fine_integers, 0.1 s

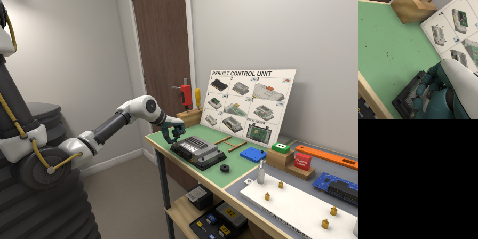R 449 -295 35, 10 -18 -98, 99 -4 11, 0, tips 16 35 107, 19 54 108, 7 43 69, -10 41 60, -22 40 55. Base. Camera -78 -693 356, 78 54 -32, 55 -83 -9
44945,-29527,3525,21327,20270,-718,0,1619,3498,10651,1886,5388,10753,675,4340,6864,-973,4096,6046,-2167,4024,5514,0,0,0

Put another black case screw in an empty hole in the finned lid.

44886,-29549,3292,21330,20270,-726,5,1672,3797,10529,1878,5113,10589,663,4334,6937,-978,4104,6016,-2143,4026,5517,-1,3,1
